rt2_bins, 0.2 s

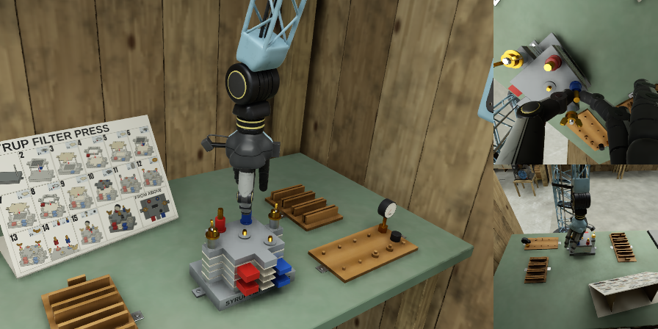R 615 383 1015, 2 -2 -100, 96 -28 3, 6, tips 0 -14 175, 30 108 170, 0 15 177, -30 96 176. Base. Camera -208 553 1481, 90 -18 -40, -17 -98 6

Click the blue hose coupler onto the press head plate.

0 128 128 124 128 128 128 255 128 128 128 128 128 128 128 128 128 128 128 128 128 128 128
